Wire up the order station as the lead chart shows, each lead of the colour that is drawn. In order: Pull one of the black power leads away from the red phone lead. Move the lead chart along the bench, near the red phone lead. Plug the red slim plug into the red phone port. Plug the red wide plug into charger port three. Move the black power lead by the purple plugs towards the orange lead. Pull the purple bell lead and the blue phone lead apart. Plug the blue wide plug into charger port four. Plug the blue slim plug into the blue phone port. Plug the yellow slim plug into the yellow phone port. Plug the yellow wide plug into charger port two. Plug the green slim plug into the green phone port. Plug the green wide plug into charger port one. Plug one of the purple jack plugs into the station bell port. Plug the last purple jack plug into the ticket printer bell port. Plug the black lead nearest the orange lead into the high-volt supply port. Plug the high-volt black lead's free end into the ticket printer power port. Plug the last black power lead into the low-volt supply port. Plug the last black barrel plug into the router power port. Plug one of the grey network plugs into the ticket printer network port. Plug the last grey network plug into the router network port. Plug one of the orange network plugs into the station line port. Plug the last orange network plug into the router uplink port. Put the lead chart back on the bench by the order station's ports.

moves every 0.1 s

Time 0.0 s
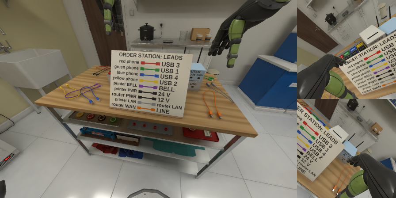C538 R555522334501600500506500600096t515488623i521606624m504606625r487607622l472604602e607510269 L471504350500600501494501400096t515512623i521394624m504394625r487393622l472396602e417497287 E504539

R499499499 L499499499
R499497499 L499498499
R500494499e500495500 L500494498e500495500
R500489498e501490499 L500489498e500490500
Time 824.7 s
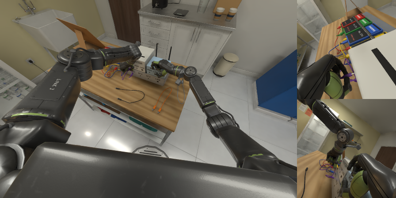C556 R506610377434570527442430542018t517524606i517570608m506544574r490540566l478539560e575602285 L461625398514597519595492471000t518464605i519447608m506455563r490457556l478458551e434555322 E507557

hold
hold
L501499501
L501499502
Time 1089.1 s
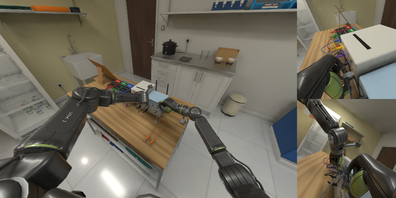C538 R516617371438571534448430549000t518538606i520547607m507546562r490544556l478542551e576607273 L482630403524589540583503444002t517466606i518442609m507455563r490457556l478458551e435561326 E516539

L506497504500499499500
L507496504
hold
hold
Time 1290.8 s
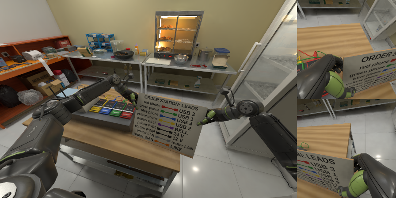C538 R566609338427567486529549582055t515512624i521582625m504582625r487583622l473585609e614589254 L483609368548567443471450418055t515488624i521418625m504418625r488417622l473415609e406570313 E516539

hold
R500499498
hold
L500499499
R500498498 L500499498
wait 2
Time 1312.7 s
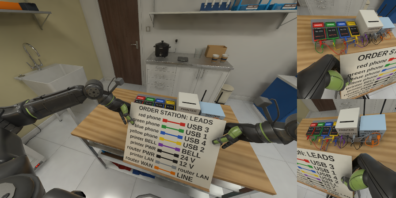C538 R565594302428566481524550583000t516538624i522550625m505551625r487550622l473549609e627578227 L479594327551567446477451416000t515461624i522449626m504448625r488449622l472451609e381560293 E516539

B500485500
B500491500
hold
hold
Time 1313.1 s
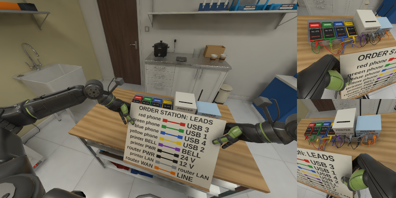C538 R565594302428566481524550583000t516538624i522550625m505551625r487550622l473549609e627578227 L479594327551567446477451416000t515461624i522449626m504448625r488449622l472451609e381560294 E516539

hold
hold
hold
hold
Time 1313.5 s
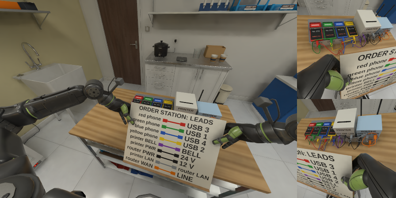C538 R565594302428567481524550583000t516538624i522550625m505551625r487550622l473549609e628578227 L480594326551567446476451416000t515461624i522449626m504448625r488449622l472451609e382560293 E516539

R499506504 L499506503
R498513510500499500500i497478488 L497514508
R498518514 L497519511500499500500
R500519515 L499519513
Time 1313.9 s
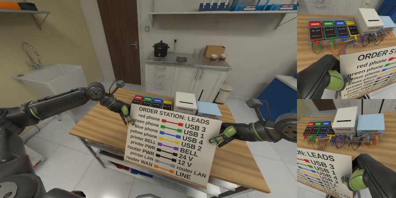C538 R565599306428566480523550584000t516538624i521550625m505550625r488550621l473549609e626582230 L479599330552567446477451416000t515461624i522449626m504448625r488449622l472451609e383562294 E516539

R501515514 L501515513
R503511513 L503510513500500500500
R504506513 L503506512
R503504513 L503504512
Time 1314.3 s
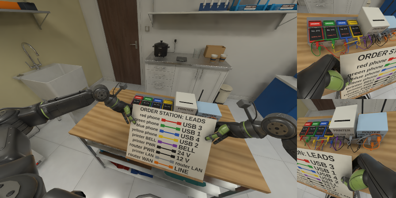C538 R566605312428566480523550584000t516538624i521550625m505550625r488550621l473549609e624585234 L480605336552567446477450416000t515461624i522449626m504448625r488449622l472451609e385565297 E516539

R503502513 L503503514
R504501514 L504502514
R504501514 L504501514
R503501512 L503501512t503468485i496527486r501505497
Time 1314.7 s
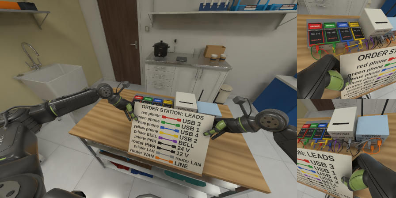C538 R567606319428566480523550584000t516538624i521550625m505550625r488550621l473549609e622587239 L481606342552567446477450416000t515461624i522449626m504448625r488449622l472451609e389566300 E516539

R502502508 L502501508
R501502504 L501502504
R501502500 L501502501
R500503498 L500503498t504467484m500504498r500504498
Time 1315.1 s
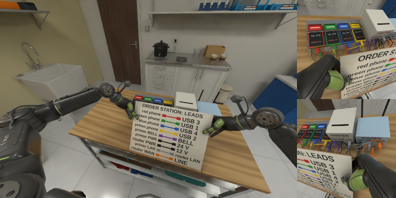C538 R568607321428566480523550584000t515538624i521550625m505550625r487550622l473549609e621588241 L482607345552567446477450416000t515462625i522450626m504449625r488450621l472451609e391567302 E516539

R500502497 L499503496
R499502496 L499502496
R499502496 L499502496
R499501496 L499502496
